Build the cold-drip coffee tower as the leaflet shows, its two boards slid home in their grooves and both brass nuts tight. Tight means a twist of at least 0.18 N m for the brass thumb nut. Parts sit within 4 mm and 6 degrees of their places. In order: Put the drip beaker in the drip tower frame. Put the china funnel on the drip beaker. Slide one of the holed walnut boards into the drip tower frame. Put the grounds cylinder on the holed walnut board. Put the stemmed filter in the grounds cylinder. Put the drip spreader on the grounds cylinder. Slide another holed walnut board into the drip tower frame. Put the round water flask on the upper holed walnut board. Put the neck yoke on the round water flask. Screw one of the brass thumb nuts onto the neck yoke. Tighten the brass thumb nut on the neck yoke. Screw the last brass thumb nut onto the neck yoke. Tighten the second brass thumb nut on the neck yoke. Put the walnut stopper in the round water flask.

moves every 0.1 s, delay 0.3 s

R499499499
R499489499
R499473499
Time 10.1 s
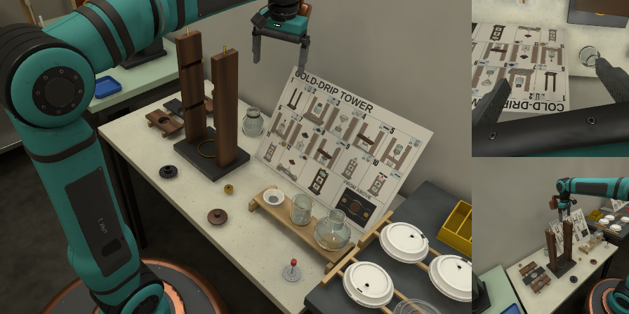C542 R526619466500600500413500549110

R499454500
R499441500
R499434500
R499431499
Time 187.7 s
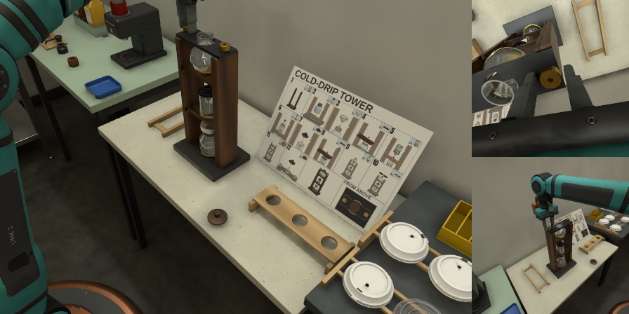C542 R468605490501600499433501574035

R500499499500433501500
R500499499500433500500
R499499499500432500500
R499498499500433501500
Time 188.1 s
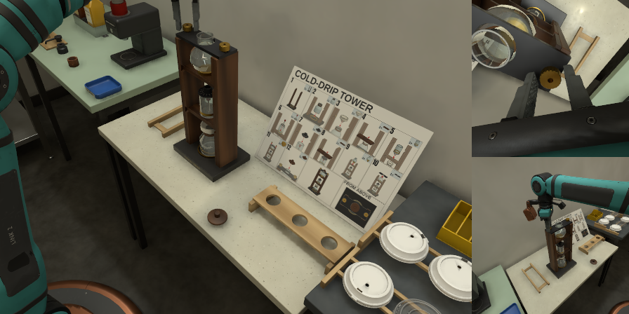C542 R468605490500600499400500500035

R499499499500433501500
R500499499500433501500
R500499499500432500500
R499498499500432500500
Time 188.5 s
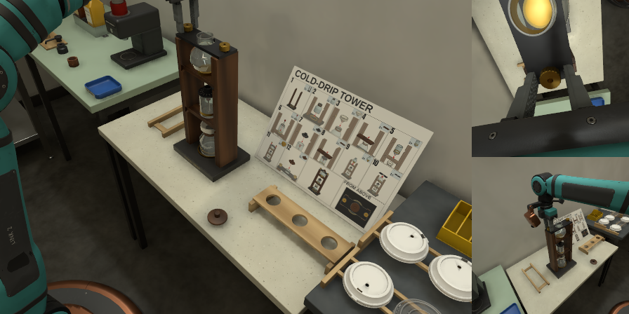C542 R468605490500600500433500426035

R499499499499433500500
R499499500499433500500
R500499500499437500500
R500499499500456500500
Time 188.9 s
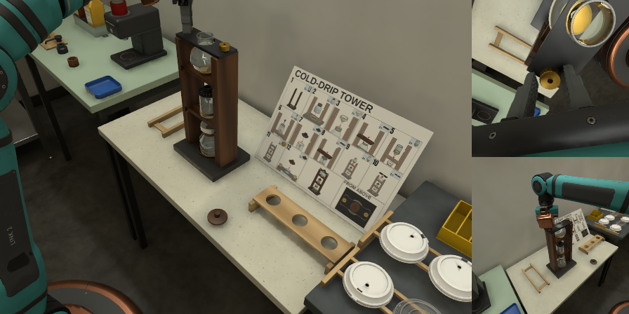C542 R468605489500600500509500400035

R499499499500478500500
hold
hold
R500498499500500500500
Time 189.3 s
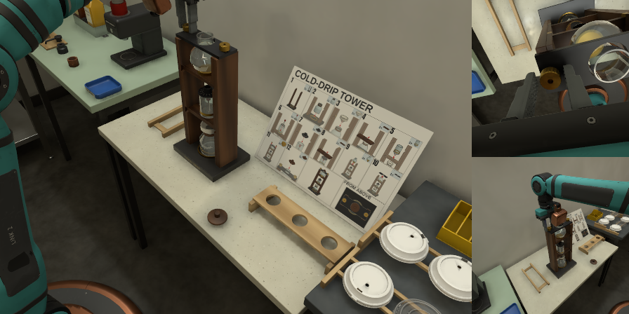C542 R468605490500600500569500428035

hold
hold
R499499499500523500485
R499499499500546500500
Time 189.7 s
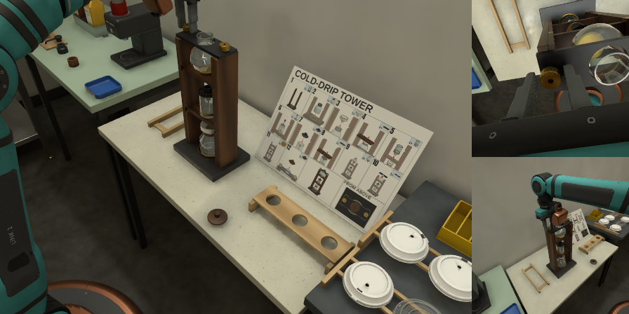C542 R468605490500600500571500430035

R499499499500563500500
R499499499500567499500
R499499499500567499500
R499499499501567499494
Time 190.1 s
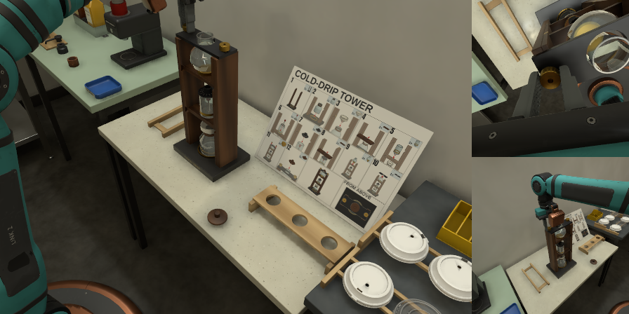C542 R468605490500600500545500411025

R499499499501567500500
R499499499501568500500
R499499499501568499500
R499499500501567499500
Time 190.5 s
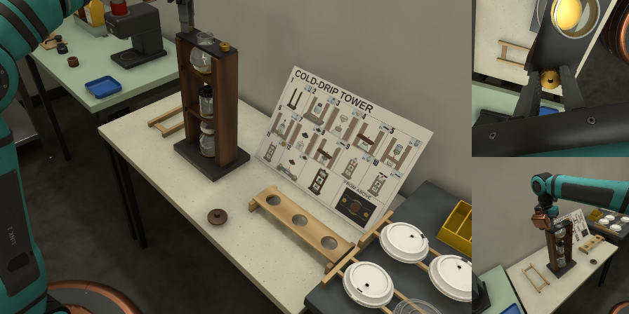C542 R468605489500600499464499407025

R500499500501567499500
R500499500501567499500
R500499500501568499500
R500499500500567499500
